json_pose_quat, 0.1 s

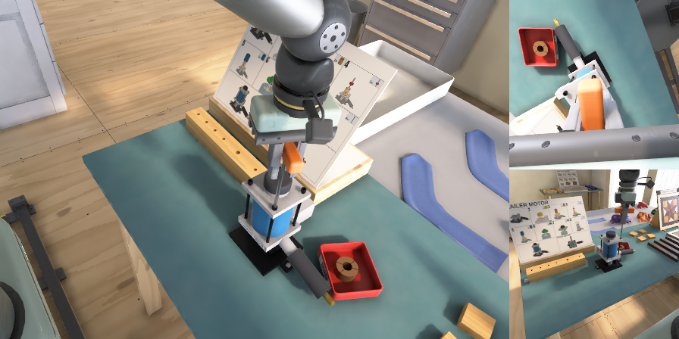R 501 -88 1092, 0 0 -100, -91 42 0, 19. Camera 200 -342 1474, 49 51 -71, 78 -62 9
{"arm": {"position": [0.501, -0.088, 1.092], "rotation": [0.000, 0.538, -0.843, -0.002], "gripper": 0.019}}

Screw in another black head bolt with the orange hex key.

{"arm": {"position": [0.502, -0.089, 1.091], "rotation": [0.000, 0.306, -0.952, -0.002], "gripper": 0.000}}
